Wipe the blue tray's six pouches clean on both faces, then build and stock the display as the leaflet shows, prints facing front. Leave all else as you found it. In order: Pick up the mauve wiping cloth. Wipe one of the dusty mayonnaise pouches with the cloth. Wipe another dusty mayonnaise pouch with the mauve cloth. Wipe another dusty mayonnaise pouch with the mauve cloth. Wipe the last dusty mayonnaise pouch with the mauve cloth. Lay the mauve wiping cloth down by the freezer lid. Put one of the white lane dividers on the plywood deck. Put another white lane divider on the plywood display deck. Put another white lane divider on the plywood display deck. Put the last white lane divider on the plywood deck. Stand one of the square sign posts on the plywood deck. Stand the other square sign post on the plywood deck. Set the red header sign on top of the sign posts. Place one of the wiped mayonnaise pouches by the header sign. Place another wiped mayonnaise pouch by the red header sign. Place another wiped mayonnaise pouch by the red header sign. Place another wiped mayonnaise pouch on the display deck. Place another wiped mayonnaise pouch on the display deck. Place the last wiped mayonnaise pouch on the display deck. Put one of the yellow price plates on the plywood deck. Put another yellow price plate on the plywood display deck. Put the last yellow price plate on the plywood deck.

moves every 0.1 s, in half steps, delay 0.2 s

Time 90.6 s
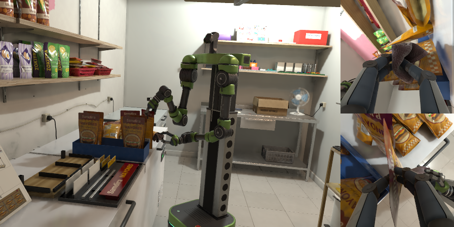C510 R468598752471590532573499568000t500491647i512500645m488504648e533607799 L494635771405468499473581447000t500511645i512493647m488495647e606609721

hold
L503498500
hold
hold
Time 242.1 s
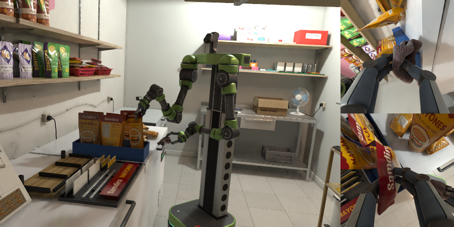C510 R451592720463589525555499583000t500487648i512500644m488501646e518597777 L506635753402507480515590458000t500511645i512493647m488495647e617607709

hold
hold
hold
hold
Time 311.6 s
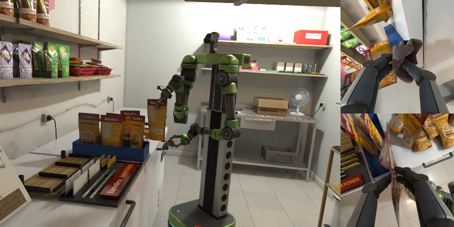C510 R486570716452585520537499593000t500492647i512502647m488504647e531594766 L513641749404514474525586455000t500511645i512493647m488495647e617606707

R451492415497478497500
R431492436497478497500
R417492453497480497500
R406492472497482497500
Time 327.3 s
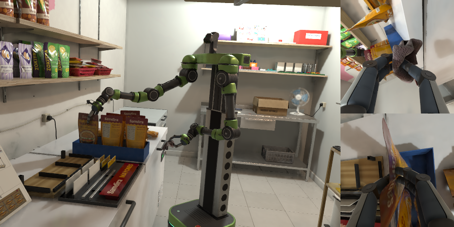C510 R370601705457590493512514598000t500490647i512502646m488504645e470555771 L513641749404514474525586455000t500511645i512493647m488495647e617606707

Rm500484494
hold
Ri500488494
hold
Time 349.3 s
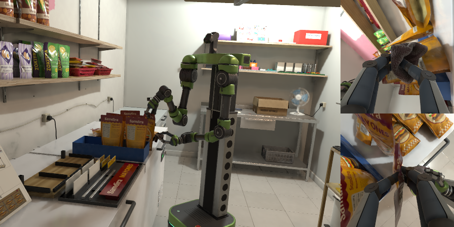C510 R468596752471591531573500569000t500501642i512510649m488514651e532606797 L494635771405468499473580447000t500510644i512492648m488494647e606609721

hold
hold
hold
hold
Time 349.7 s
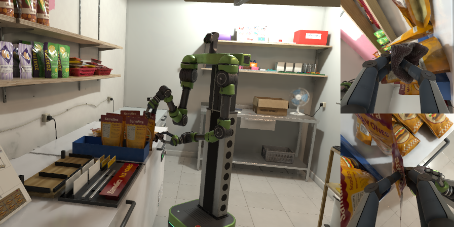C510 R468596752471591531573500569000t500499644i512510649m488513651e532606797 L494635771405468499473580447000t500510644i512492648m488494647e606609721

hold
hold
hold
hold
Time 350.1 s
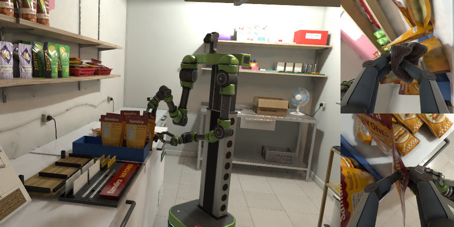C510 R468596752471591531573500569000t500499644i512511649m488513651e531606797 L494635771405468499473580447000t500510644i512492648m488494647e606609721

hold
hold
hold
Rt500510495i500474487
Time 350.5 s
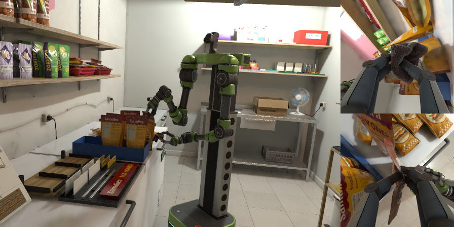C510 R468596752471591531573500569000t500506639i512514651m488515652e532606797 L494635771405468499473580447000t500510644i512492648m488494647e606609721

hold
hold
hold
hold
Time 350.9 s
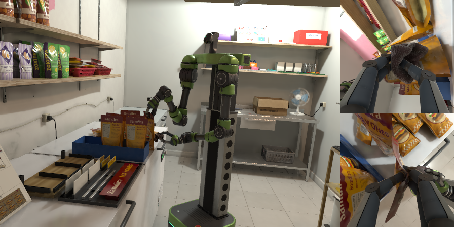C510 R468596752471591531573500569000t500506639i512516651m488515652e532606797 L494635771405468499473580447000t500510644i512492648m488494647e606609721

hold
hold
hold
hold
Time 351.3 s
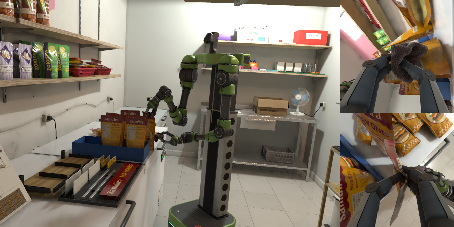C510 R468596752471591531573500569000t500503641i512514651m488513651e532606797 L494635771405468499473580447000t500510644i512492648m488494647e606609721

hold
hold
hold
hold
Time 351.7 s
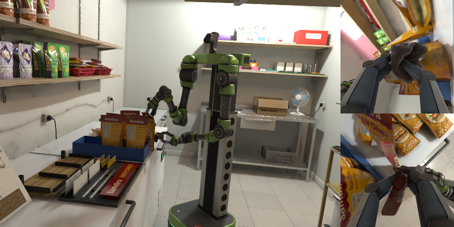C510 R468596752471591531573500569000t500503641i512514650m488513651e532606797 L494635771405468499473580447000t500510644i512492648m488494647e606609721

hold
hold
Rt500514492
hold
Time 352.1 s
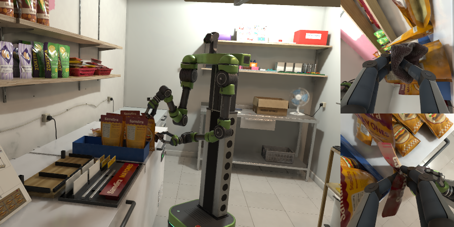C510 R468596752471591531573500569000t500502641i512513650m488513651e532606797 L494635771405468499473580447000t500510644i512492648m488494647e606609721

hold
hold
hold
hold
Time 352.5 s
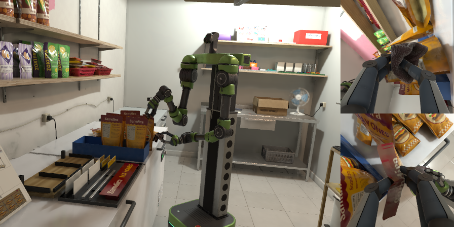C510 R468596752471591531573500569000t500499643i512511649m488512651e532606797 L494635771405468499473580447000t500510644i512492648m488494647e606609721

hold
Rt500518490
hold
Rt500511495 L500500500
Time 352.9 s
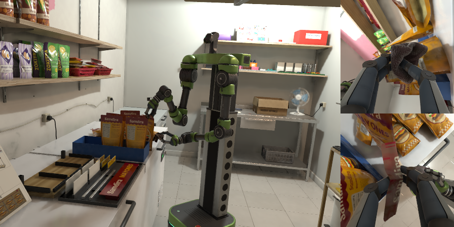C510 R468596752471591531573500569000t500505639i512514651m488514651e532606797 L494635771405468499473580447000t500510644i512492648m488494647e606609721

R504494501 L488506495
R504496501 L469516490499498502500
R503498500 L447528482
Rt500504501 L430536478500496500500
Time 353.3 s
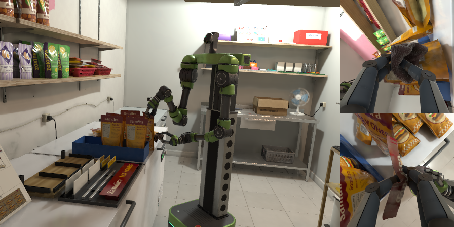C510 R468596752471591531573500569000t500510636i512515651m488516652e532606798 L492636770405468499473580447000t500510644i512492648m488494647e605609722

Rt500504500 L430530468
L442518460500498500500
L459504456
L474494456
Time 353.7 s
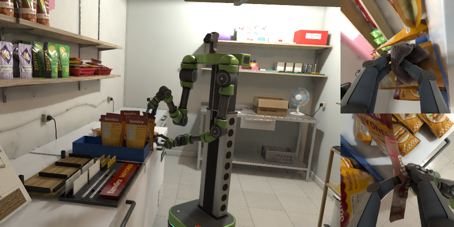C510 R468597752471591531573500569000t500512634i512518652m488518652e532606798 L480641766406467498474580446000t500510644i512492648m488494647e599608727

L486464460500502500500
Rt500501503 L496432463500504500500
L495396475
L489372485500500500500
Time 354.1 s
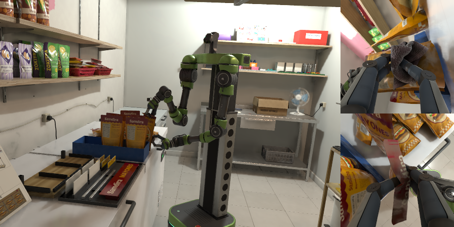C510 R468597752471591531573500569000t500512633i512518652m488518652e532606798 L477637759405468499473580446000t500510644i512492648m488494647e601609725

L479388503500496500500
L474430515499494502500
R504494501500502500500 L475498524499492502500
L482562524
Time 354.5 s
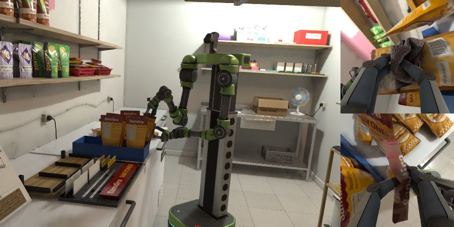C510 R468596752471591531573500569000t500512633i512519652m488517652e532606798 L474620758405468498474580446000t500510644i512492648m488494647e603609723

L495608519
R504492501500500500500 L508632506
R506490499 L522612492500504500500
L528570482500506500500
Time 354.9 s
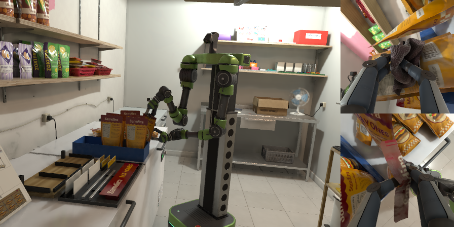C510 R468597752471591531573500568000t500512633i512519652m488518652e532606798 L472636761406467495475580445000t500510644i512492648m488494647e597608728

L528500476500506500500
R506492499 L522438477500506500500
L508388484
L494366492500500500500
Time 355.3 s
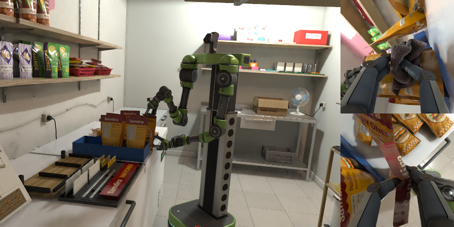C510 R468596752471590531573500568000t500514632i512518652m488518652e532606798 L475638758406467498473580446000t500510644i512492648m488494647e600609725

L482386503
L474428515500494500500
L477498522499492502500
L482560524
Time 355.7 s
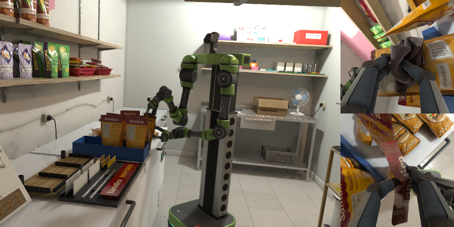C510 R468596752471590531573500568000t500512634i512517652m488516652e532606798 L473620757405468498474580447000t500510644i512492648m488494647e603609723

L496608517
L508632506
L521612494500504500500
L527570483500506500500
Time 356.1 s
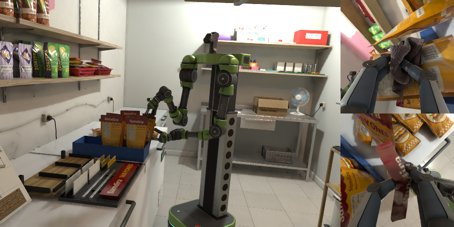C510 R468597752471590531573500568000t500513633i512517652m488517652e532606798 L472636760406467495475580446000t500510644i512492648m488494647e597608728

L526502478498506499500
L522438477498506499500
L508388484
L495366491500500500500
